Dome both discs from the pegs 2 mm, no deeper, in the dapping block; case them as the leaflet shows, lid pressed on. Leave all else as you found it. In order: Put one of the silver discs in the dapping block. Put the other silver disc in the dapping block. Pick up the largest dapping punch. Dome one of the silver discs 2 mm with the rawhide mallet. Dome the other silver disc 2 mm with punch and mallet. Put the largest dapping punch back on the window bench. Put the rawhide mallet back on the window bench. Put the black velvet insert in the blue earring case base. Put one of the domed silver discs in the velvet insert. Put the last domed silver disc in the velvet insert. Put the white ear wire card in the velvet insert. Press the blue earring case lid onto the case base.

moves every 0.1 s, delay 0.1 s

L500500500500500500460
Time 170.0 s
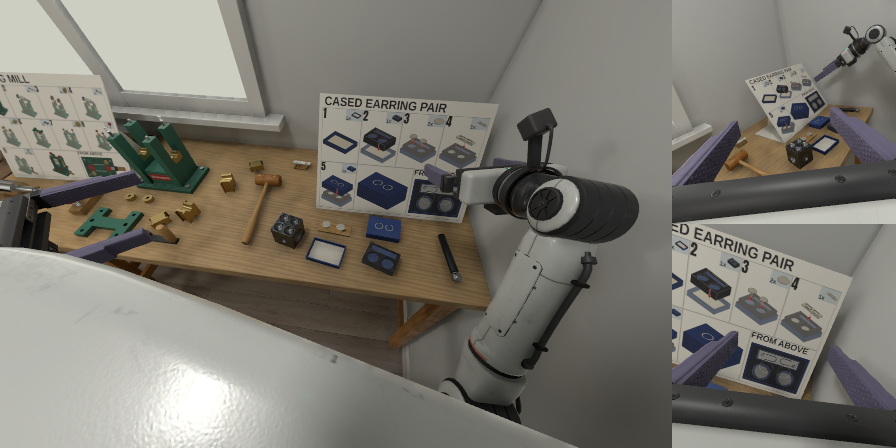C553 R566578345507550586599488498128e548603242 L422567310585507552552503415128e400592215 E519553

L506499508498500502460
L515498520496500505460
L525497532493499508500
L532497539491498511460
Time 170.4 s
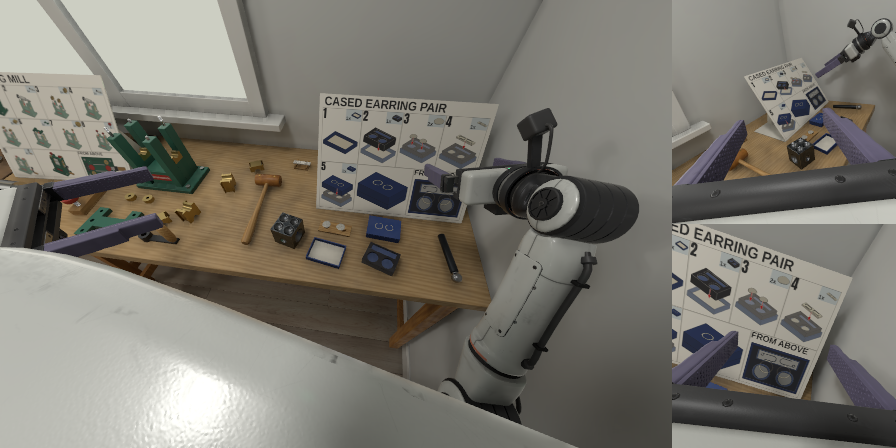C553 R566578345507550586599488498128e548603242 L429567318584517552552502415088e393590220 E519553

L537499541491498513460
L540501540490498513460
L540504536490497513460
L539506531491497513500
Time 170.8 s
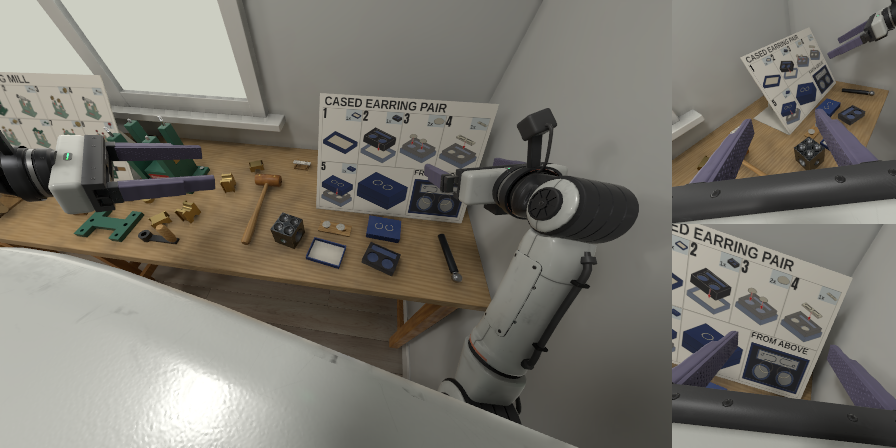C553 R566578345507550586599488498128e548603242 L446567335577541549554499416071e376577239 E519553

L538508527491498512465
L536510523491498511500
L533512519492497511500
L531514515492497511500
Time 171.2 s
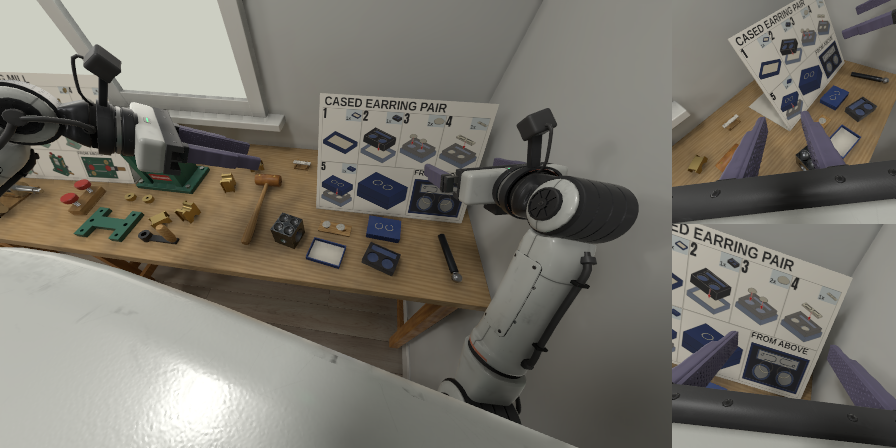C553 R566578345507550586599488498128e548603242 L462572345567560544556498417036e367553264 E519553

L530515511492497511500
L529517508492497511500
L528521505492497511500e526437546
L527525501491498512500
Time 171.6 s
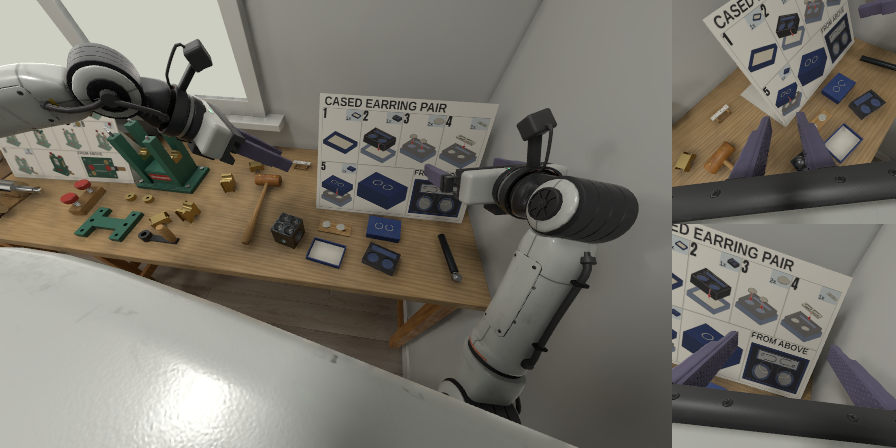C553 R566578345508550586599488498128e548603242 L475580349553576538560498420036e374523285 E519553

L528530496490498513500
L528536490490497514500
L526542482491496514500
L521546476491497513500
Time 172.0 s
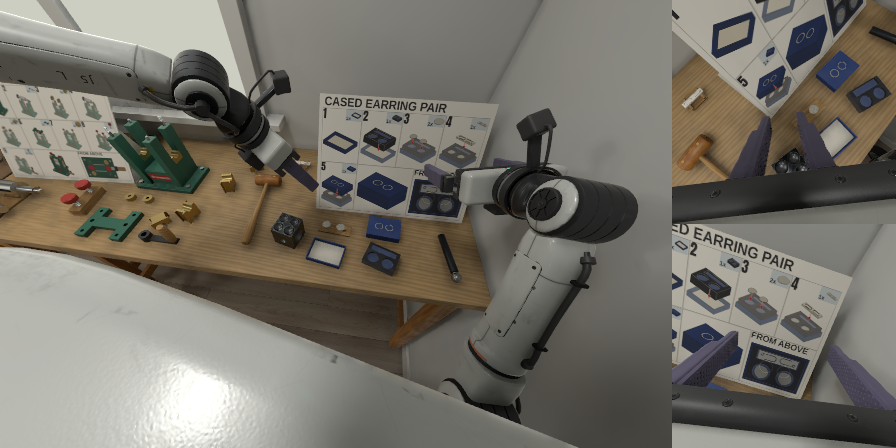C553 R566578345508550586599488498128e548603242 L487595345534590527564499423036e398505305 E519553

L515542476494498509500e543499526
L509533479498499504500
L505520485
L502508494
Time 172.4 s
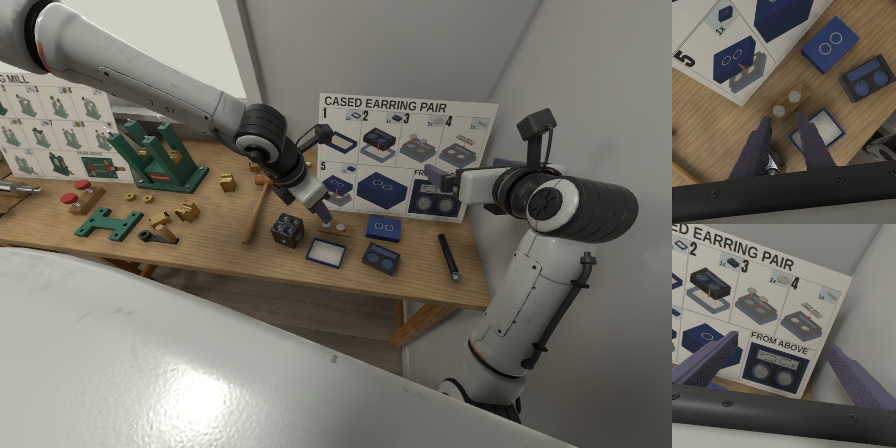C553 R566578345507550586599488498128e548603242 L491610336525594523565501424036e412506313 E519553

hold
hold
hold
hold
L494488507497494496500
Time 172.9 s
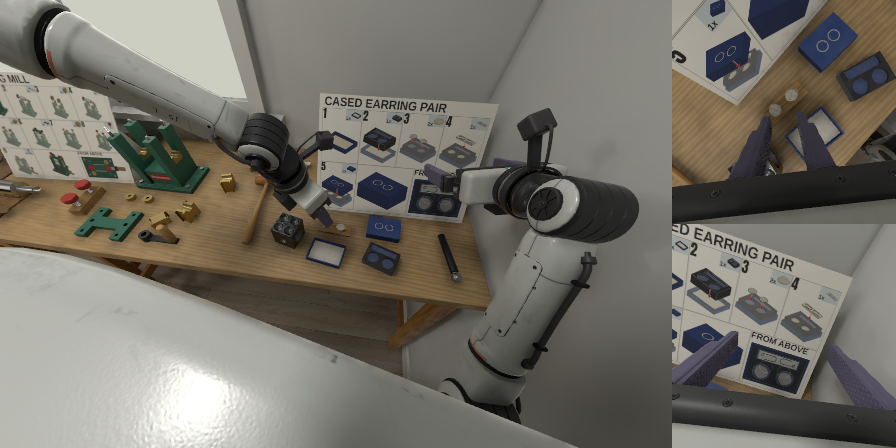C553 R566578345507550586599488498128e548603242 L492611335526594523565500424036e412506313 E519553

L487476515494487491500
L477468520492482486500e454502473
L469465523491479483500e447510465
L462469523492478482500
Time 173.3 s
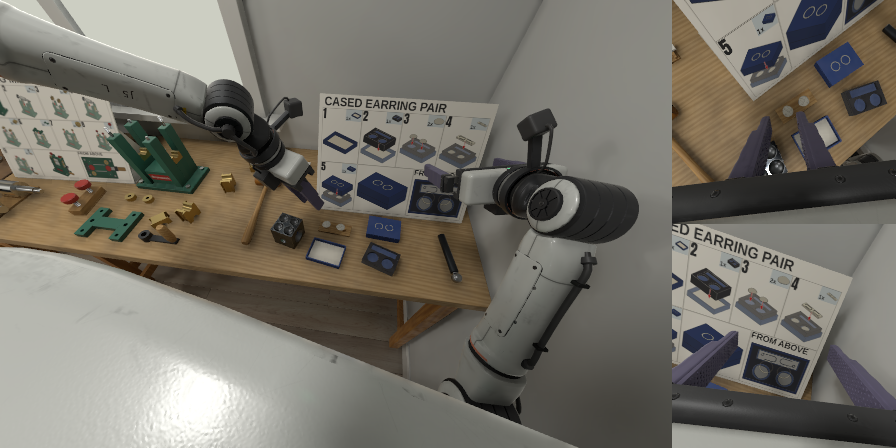C553 R566578345507550586599488498128e548603242 L482597344539590521580478444036e393508302 E519553

L457476522494478482500
L454484520496478483500
L453493516497479485500
L453502512497479487500
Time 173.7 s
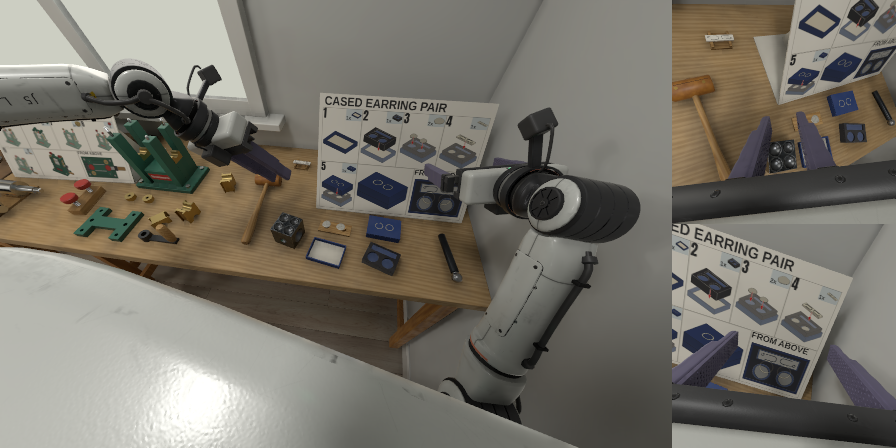C553 R566578345507550586599488499128e548603242 L463589352553579530584453474036e371529282 E519553

L452509510497478488500e483568452
L450518507498477488500e493564449
L448526503498475488500e500557444
L451533498498474489500
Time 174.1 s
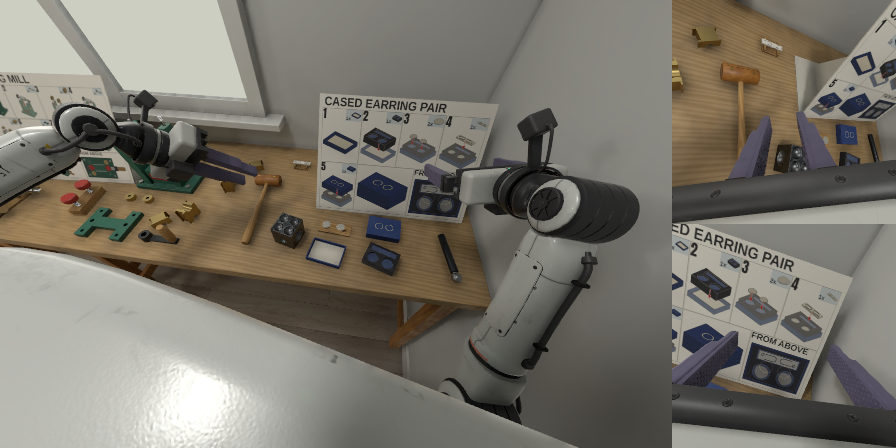C553 R566578345507550586599488499128e548603242 L441596355556569546576435505036e367557259 E519553

L456537493498474490500
L467535491498477492500
L478529491498483494500
L489517494499491497500
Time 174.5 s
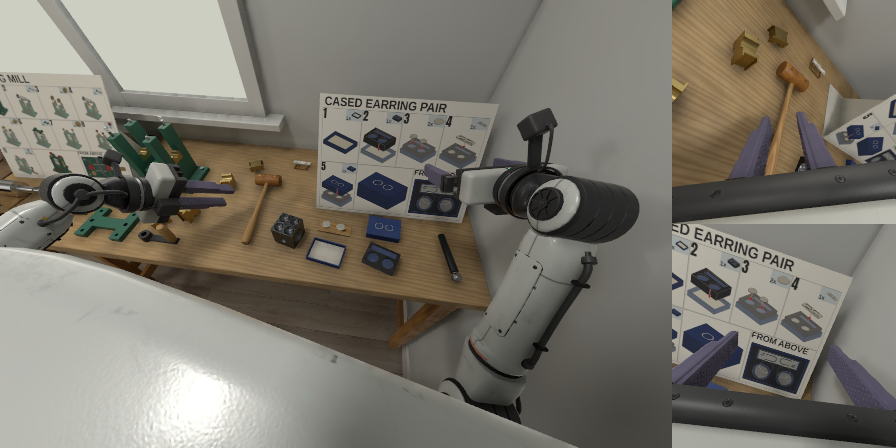C553 R566578345507550586599488498128e548603242 L427611352547564561561426530036e372571239 E519553

L496506498499497499500
hold
hold
hold
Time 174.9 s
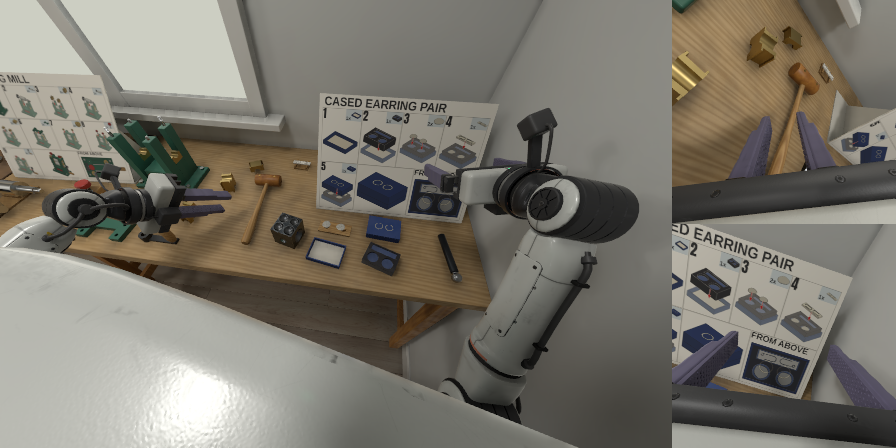C553 R566578345507550586599488498128e548603242 L426612351546564562559426532036e373572238 E519553

Le503505499
Le506511498
hold
hold
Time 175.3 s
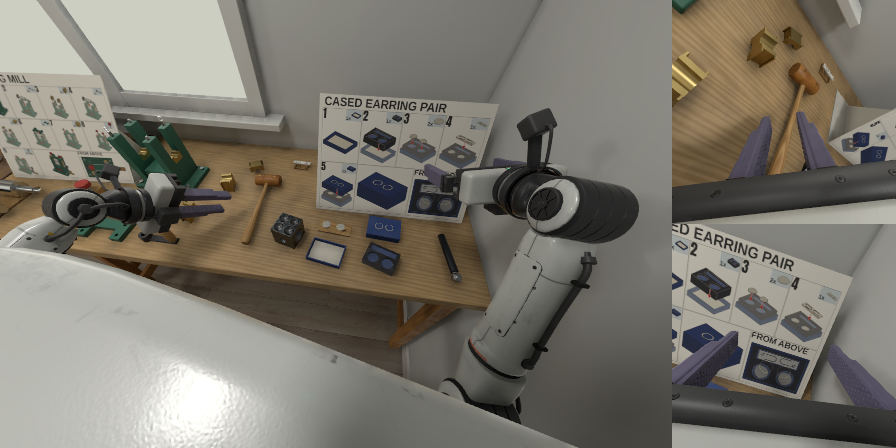C553 R566578345507550586599488498128e548603242 L426612351546564562559426532036e375574237 E519553

hold
L513499510
L528497522
L540494528
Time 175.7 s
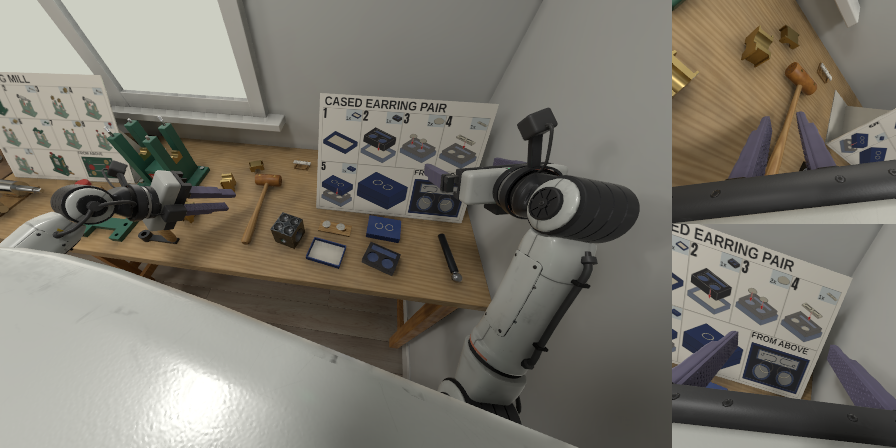C553 R566578345507550586599488498128e548603242 L432611356546564562559426532036e374574244 E519553

L548492527500501501500
L548492521501505505500
L543493513502509510500
L537494507503513514500
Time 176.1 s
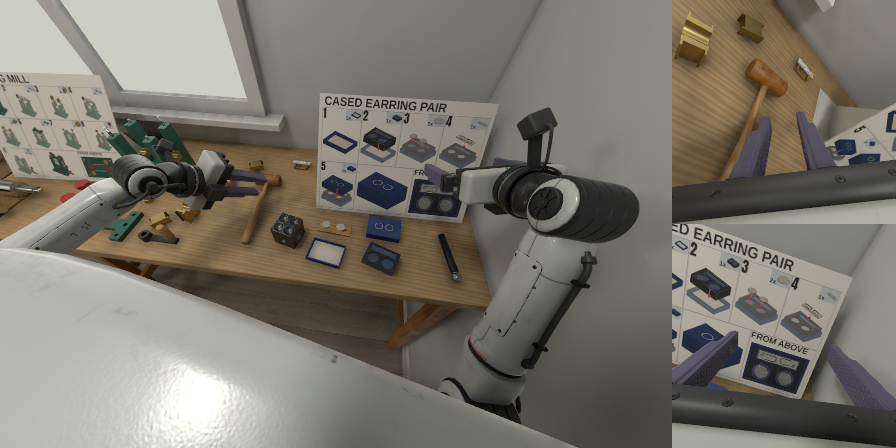C553 R566578345507550586599488498128e548603242 L452609365545567559567431527036e375571266 E519553

L533495503503515516500
L533496500503517516500
L534496497502519516500
L534496494502520517500
